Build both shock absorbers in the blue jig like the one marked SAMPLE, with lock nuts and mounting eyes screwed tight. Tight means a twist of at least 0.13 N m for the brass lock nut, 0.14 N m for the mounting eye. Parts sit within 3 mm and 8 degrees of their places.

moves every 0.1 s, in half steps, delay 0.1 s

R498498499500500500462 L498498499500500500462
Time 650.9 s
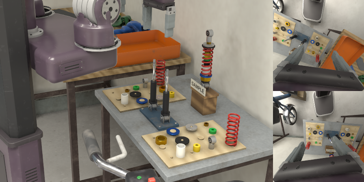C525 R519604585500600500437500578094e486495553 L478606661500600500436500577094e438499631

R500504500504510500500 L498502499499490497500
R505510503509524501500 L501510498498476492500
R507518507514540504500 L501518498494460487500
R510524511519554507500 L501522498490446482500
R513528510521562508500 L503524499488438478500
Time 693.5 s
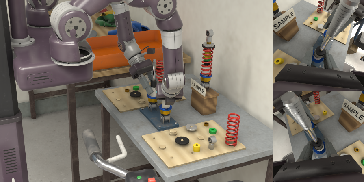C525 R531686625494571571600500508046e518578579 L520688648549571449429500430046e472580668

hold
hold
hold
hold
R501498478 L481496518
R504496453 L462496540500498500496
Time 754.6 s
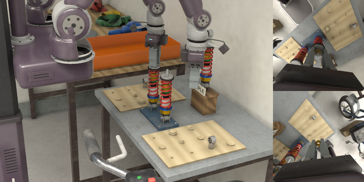C525 R550648576500600500487500401016e510534568 L519659650500600500509500600027e476545645

L498498499498386499500
L497498501498384499500
L497500501500386500500
L496500498500386500500
L496498498498386499500
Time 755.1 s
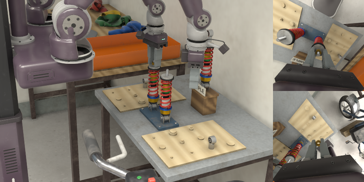C525 R550648576500600500487500401016e510534568 L519659650500600501424500565027e477545645

L496498500498386499500
L497498501498386499500
L497500501500386500500
L498500499500386500500
L498498499500390500500
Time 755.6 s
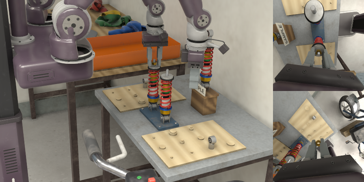C525 R550648576500600500487500401016e510534568 L518659649500600500411500455027e477545645

L496498498500416500500
L496498500500446500473
L497498501500472500500
hold
hold
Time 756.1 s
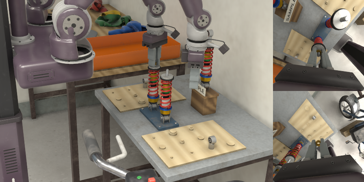C525 R550648576500600500487500401016e510534568 L518659649499600500432500427016e477545645

hold
hold
L497498501501548498500
L497498501501594498500
L497498501500612500500
L498498499500614500500
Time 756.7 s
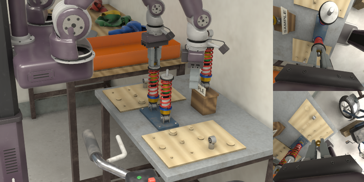C525 R550648576500600500487500401016e510534568 L518659649500600500404500473016e476545645

L498498499500614500500
L496498500500614500500
L496498500500614500500
L496498500500614500500
L496498500500614500500
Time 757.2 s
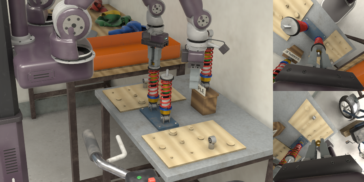C525 R550648576500600500487500401016e510534568 L519659649500600500429500570016e477545645

L496498500500614500500
L496498500501614498500
L496498500501614498500
L496498500502614501500
L496498500502614501500
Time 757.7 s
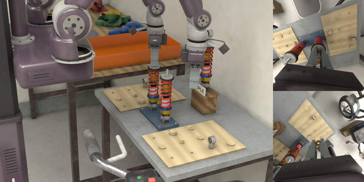C525 R550648576500600500487500401016e510534568 L519659649500600500536500593016e477545645

L495498502500616500500
L495498502500616500500
L495498502503614499500
L497498503503614499500
L497498503500612500500
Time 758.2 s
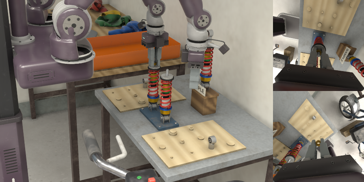C525 R550648576500600500487500401016e510534568 L518659649500600500597500525016e477545645

L497498503500614500500
L497498503501614498500
L497498503501616498500
L497498503501614498500
L497498501501608498500
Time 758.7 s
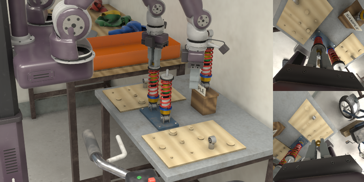C525 R550648576500600500487500401016e510534568 L518659649499600500562500421016e477545645

L497498501501582498500
L497498501501556498515
L497498501500528500511
hold
hold
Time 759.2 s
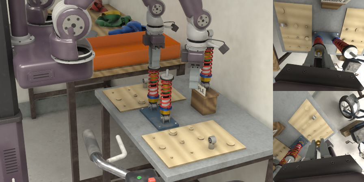C525 R550648576500600500487500401016e510534568 L518659649499600500530500405027e477545645

L497500501501500498500
hold
hold
hold
L500498500500452500500
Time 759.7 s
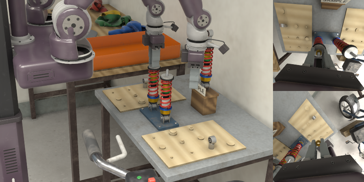C525 R550648576500600500487500401016e510534568 L518659649500600500530500405027e477545645

L498498499500406500500
L497498501500388500500
L497498501500386500500
L497498501498384499500
L498498499498388499500
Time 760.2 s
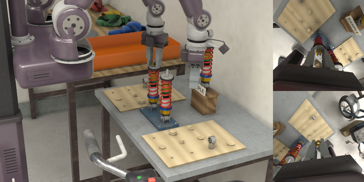C525 R550648576500600500487500401016e510534568 L518659649500600500596500472027e477545645

L498498499500388500500
L498498499500386500500
L497498501500386500500
L497498501500386500500
L497498501498386499500
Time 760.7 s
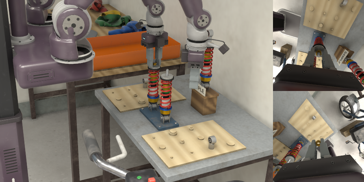C525 R550648576500600500487500401016e510534568 L518659649500600500565500576027e477545645

L498498499498386499500
L498498499499386502500
L497498501499386502500
L497498501500386500500
L497498501500386500500
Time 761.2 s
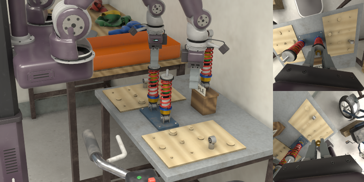C525 R550648576500600500487500401016e510534568 L518659649500600500475500597027e477545645

L498498499498386499500
L498498499498386499500
L497498501500386500500
L497498501500386500500
L498498499500386500500
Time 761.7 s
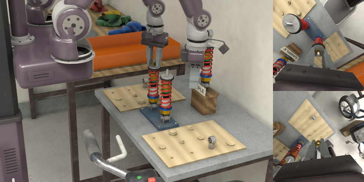C525 R550648576500600500487500401016e510534568 L518659649500600500403500525027e477545645

L497498501500386500500
L497498501500386500500
L497498501501390498500
L498498499501416498500
L498498499500446500473
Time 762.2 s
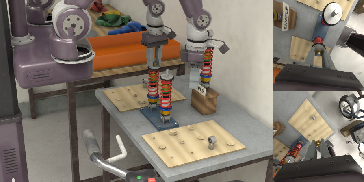C525 R550648576500600500487500401016e510534568 L518659649500600500424500435027e477545645

L497498501500474500500
L497500501500492500500
hold
hold
hold
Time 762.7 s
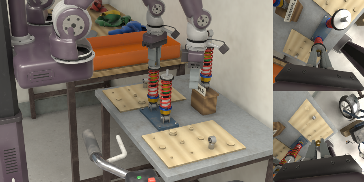C525 R550648576500600500487500401016e510534568 L518659649500600500433500426016e477545645

hold
hold
L498498499500546500500
L498498499500594500500
L498498499500614500500
L498498499500612500500
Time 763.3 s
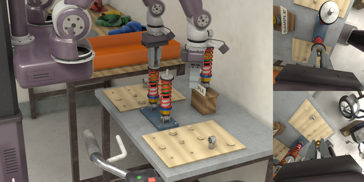C525 R550648577500600500487500401016e510534568 L518659650500600500402500482016e477545645

L498498499500614500500
L496498498500614500500
L496498500500614500500
L496498500500614500500
L496498500500614500500
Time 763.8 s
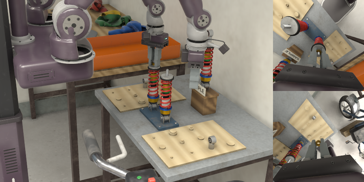C525 R550648576500600500487500401016e510534568 L519659649500600500428500570016e477545645

L496498500500614500500
L496498500500614500500
L496498500500614500500
L496498500502614501500
L496498500502614501500
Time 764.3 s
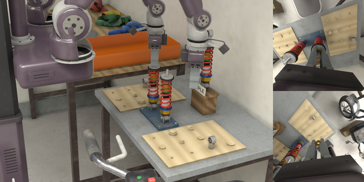C525 R550648576500600500487500401016e510534568 L519659649500600500526500597016e477545645

L495498502500614500500
L495498502501614498500
L495498502501614498500
L495498502500616500500
L497498503500616500500
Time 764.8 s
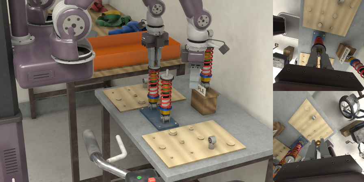C525 R550648576500600500487500401016e510534568 L518659649500600500599501515016e477545645

L497498503501614498500
L497498503501614498500
L497498503500616500500
L497498503500616500500
L497498501500608500500
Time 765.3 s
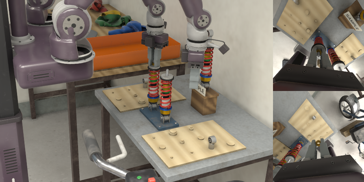C525 R550648576500600500487500401016e510534568 L518659649499600500569500428016e477545645

L497498501501584498500
L497498501500556500515
L497498501500528500511
hold
hold
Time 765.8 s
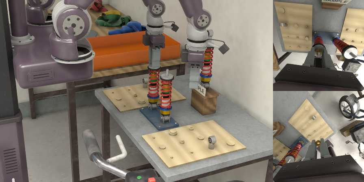C525 R550648576500600500487500401016e510534568 L518659649499600500531500405027e477545645

hold
hold
L497498501500454500500
L497498501500406500500
L497498501500388500500
L498498499500386500500
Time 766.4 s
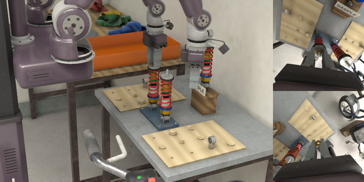C525 R550648576500600500487500401016e510534568 L518659649499600500576500435027e477545645

L498498499500386500500
L498498499500386500500
L497498501500386500500
L497498501500388500500
L497500501500386500500
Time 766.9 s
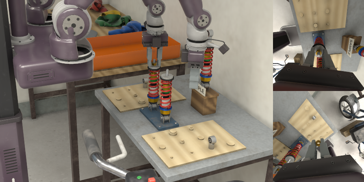C525 R550648576500600500487500401016e510534568 L518659649500600500594500534027e477545645

L498500499500386500500
L498498499500388500500
L497498501500386500500
L497498501498386499500
L497498501498386499500
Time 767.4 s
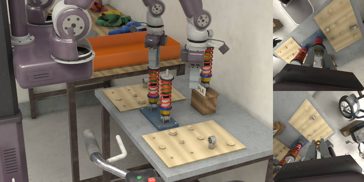C525 R550648576500600500487500401016e510534568 L518659649500600500506500600027e477545645

L497498501500386500500
L498498499500386500500
L498498499500386500500
L497498501500386500500
L497498501498386499500
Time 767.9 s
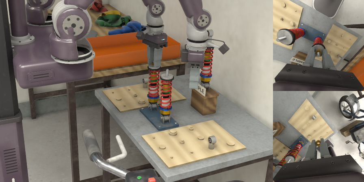C525 R550648576500600500487500401016e510534568 L518659649500600500416500554027e477545645

L498498499498386499500
L498498499500386500500
L497498501500388500500
L497498501500386500500
L497498501500392500500
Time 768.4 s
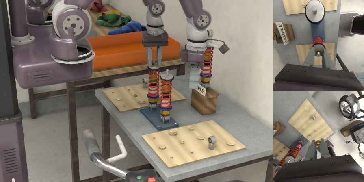C525 R550648576500600500487500401016e510534568 L518659649500600500407500463027e477545645

L498498499500416500500
L498498499500446500473
L497500501501472498500
hold
L497500501
